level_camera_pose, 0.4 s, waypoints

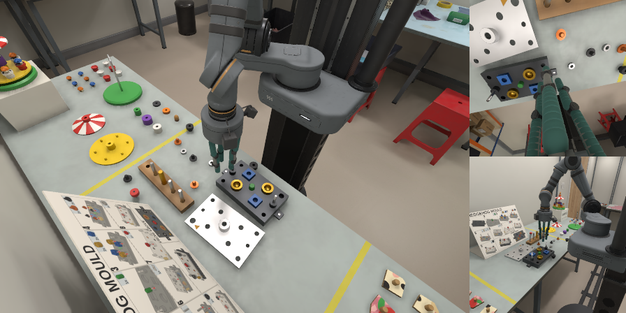R -16 554 421, 0 100 0, -98 0 22, 32. Base. Camera 657, 3 78 63, 100 -3 0
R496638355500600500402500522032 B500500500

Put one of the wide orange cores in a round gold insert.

R473650352500600500402500522025
